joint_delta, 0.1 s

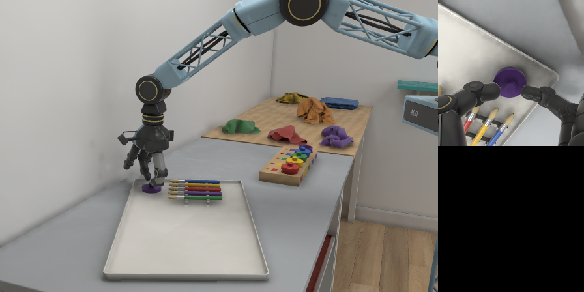R joints 2 68 -21 64 23 50 45, 897 -207 31, 2 -5 -100, 34 -94 5, 29, tips 0 -28 158, 30 122 159, 0 25 160, -30 125 157. Torso joints 553. Base. Camera 962 1181 510, -18 -95 -25, -98 18 4

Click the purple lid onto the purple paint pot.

R501508502498501492500489t500507500i500504496m500493500r500499501 B500500500
